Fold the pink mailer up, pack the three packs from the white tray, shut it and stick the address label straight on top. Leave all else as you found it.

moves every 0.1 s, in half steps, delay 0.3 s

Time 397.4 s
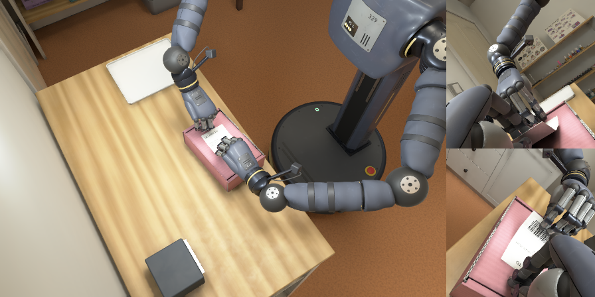C562 R484754415502600498560497420000t514543623i522549625m504552624r488551621l473553610e492675500 L500748392459571557541570442000t514462622i520449624m504447624r488450621l472448610e604715346

Rt502508497m500499500 L497490501498500499500t502494498i500505498m500503499r500502500
Rt501507497i500498499 L499492497i500505498l500501500
Rt502508497 L500492496t501493498
Rt502509497i499496498 L500494494
Rt502511496i499496498m500499499 L500498496
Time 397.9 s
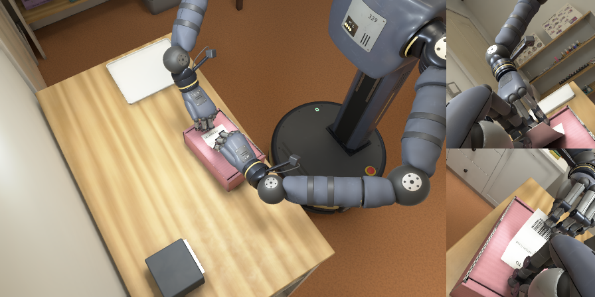C562 R484754415502600497560497420000t513543624i522550626m504552625r488551621l473553610e492675500 L499744394461574554543567440000t514462623i521450624m504449624r488452621l472450610e602711345

hold
Rt503512497i499496498 Li499505498
hold
Rt503511497
Rt503508498i499498499m500499500
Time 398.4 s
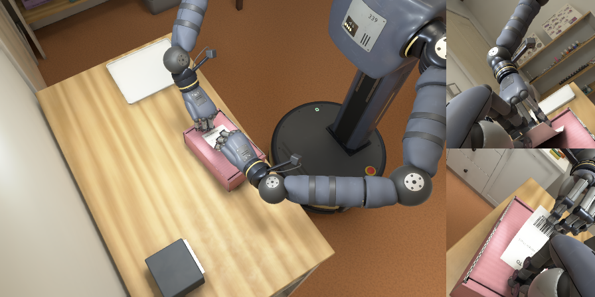C562 R484754415502600497560497420000t513543624i522549625m504552624r488551621l473553610e492675500 L500743393461574554543567440000t515461623i521450624m504449625r488453621l472451610e603710344

Rt503507498 L495504496
Rt503506498 L496504494
hold
Rt502506497i500498499
Rt502507497
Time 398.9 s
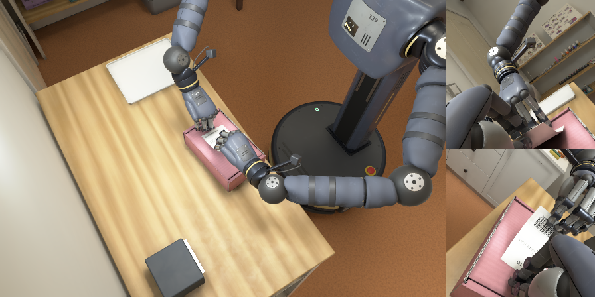C562 R484754415502600497560497420000t513543624i521549625m504553625r488551621l473553610e492675500 L500743393461574554543567440000t515461623i521450624m504449625r488453621l472451610e603710344

hold
Rt502509497i500498499m500498499
Rt502510496i500497498
L494492504
Rt503511496 L489480513
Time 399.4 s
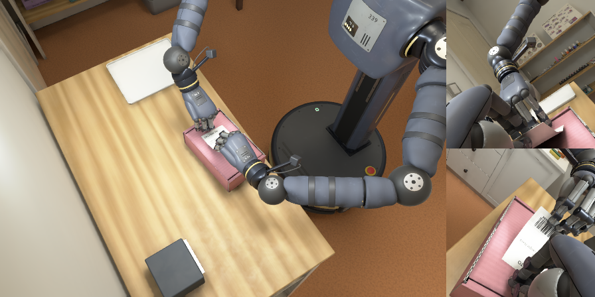C562 R484754415502600497560497420000t513543624i521549625m504552625r488551621l473553610e492675500 L499743392461574554543567440000t515461623i521450624m504449625r488453621l472451610e603710344

Ri499496498 L485472518499500497500
Rt503512497 L485474518497500497500
L488480510
L495486502
Rt503507498i499498499m500499500 L499488497
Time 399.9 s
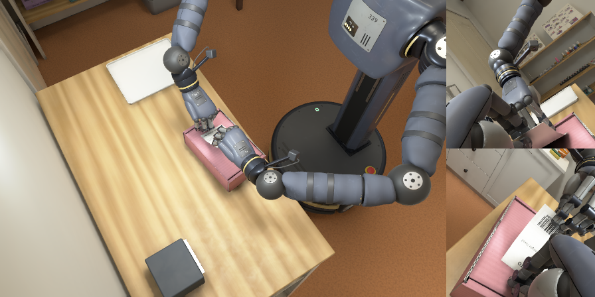C562 R484754415502600497560497420000t513543623i522548625m504552625r488551621l473553610e492675500 L498739395461575554544567439000t515461623i521450624m504449625r488453621l472451610e601708344

Rt503506498i499499499 L500490496
L499492497502496501500
Rm501499499 L500492500505492504500
L501494503505490504500
Rt503508498i500498499 L499494502505490504500t500493498
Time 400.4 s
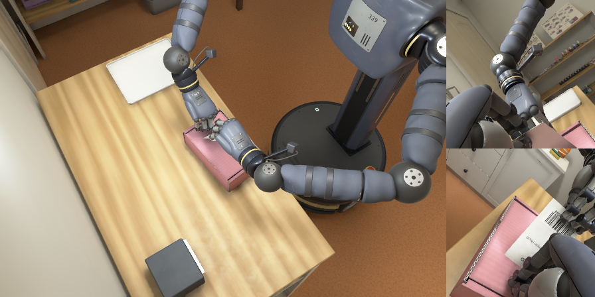C562 R484754415502600497560497420000t513543624i521549625m504552625r488551621l473553610e492675500 L497734396462575553544566439000t515461623i521450624m504449625r488453621l472451610e600705344

Rt503509497i499497498 L499496502
L498500499502498501500
hold
Rt503511496i500496498m500498499
R501516498t504512496
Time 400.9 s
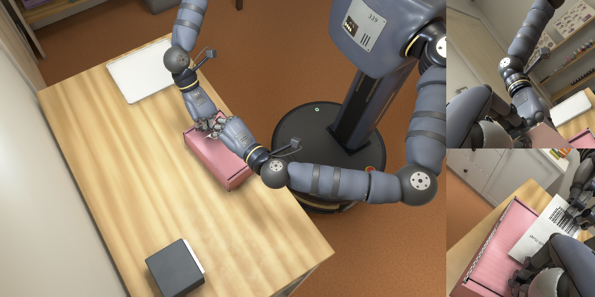C562 R484754415502600497560497420000t513543624i521549625m504553625r488551621l473553610e492675500 L497732397455572553546569444000t514461623i521450624m504449625r488453621l472451610e604706343

hold
Rt503508497i500498499
hold
Rt502507497
Rt502508497i500498499
Rt502509497
Rt502510496i500498499 L498502499
L495508502500498500500
L493514506500496500500
Ri500498499 L494516504
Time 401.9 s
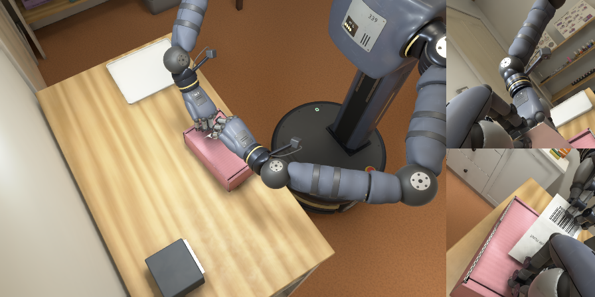C562 R484754415502600497560497420000t513543623i522548625m504552625r488551621l473553610e492675500 L497732397455572553546569445000t514461623i521450624m504449625r488453621l472451610e604706343

Rt502511497 L498518499502498501500
Rt503511497i499498499 L507520488
L514524480504498501500
Rt503510497 L517526477504500501500
Rt503509497 L515528478503500503500
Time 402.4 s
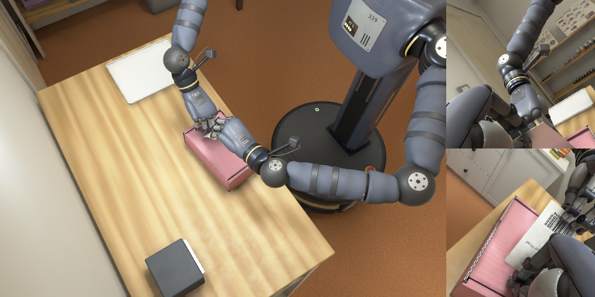C562 R484754415502600497560497420000t513543623i522548625m504552624r488551621l473553610e492675500 L496735398454572552547570446000t514461623i521450624m504449625r488453621l472451610e604708343

L511530481503500503500
L511534483
L508534484502500501500
L507534488
L503536491t499494498i500506498m501503499
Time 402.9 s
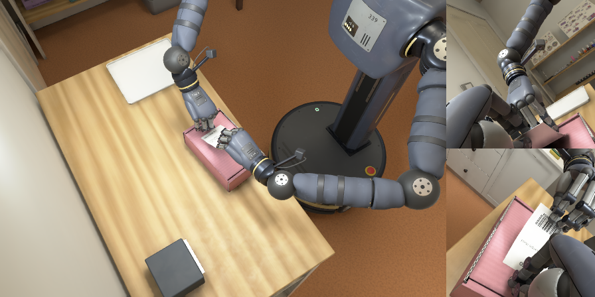C562 R484754415502600497560497420000t512543624i522548625m504552625r488551621l473553610e492675500 L501742394452569554546572448000t514461623i521450624m504449625r488453621l472451610e609714344

L502532494499500497500
L500520496
Rt502509497i500499499 Lt499493498r500502499
Rt502508497
hold
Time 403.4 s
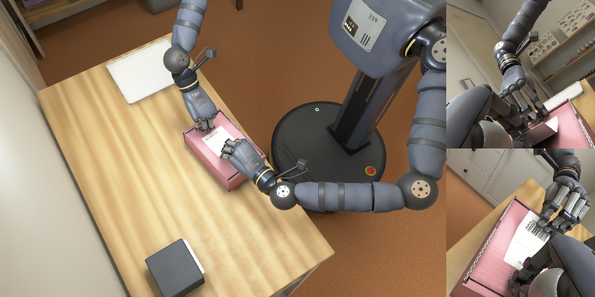C562 R484754415501600498560497420000t512543624i522548625m504552625r488551621l473553610e492675500 L503750391452569554546573448000t514461623i521450625m504449625r488452622l472451610e610718345

hold
Rt502509496i500499499 Lm500501500r501503498
Rt502510496
Ri501499499 L497504501t500496499i500502499r500501499
Ri500499499 L497502503t500501500i500499500m500500499r500500501
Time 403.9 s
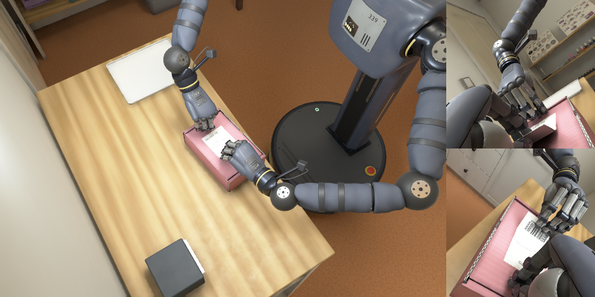C562 R484754415501600498560497420000t512543623i522548625m504552625r488551621l473553610e492675500 L503751390452569554546572448000t514462623i521451624m505450625r487452622l472451610e610718345

R505502493 L495500502t500502500i500498500m500498500r500498500l500498500
R510484485499498497500t503511497i499498499 L494498504t500503500i500497500m500497500r500497500l500496500
R519474471498498499500i499498499 Lt500504500i500496500m500495500r500496499l499495500
R529478462 L499496504r500497500l500496500
R537494458i499498499 Lt500503500
R537508458t503509497 L499498502i500499500
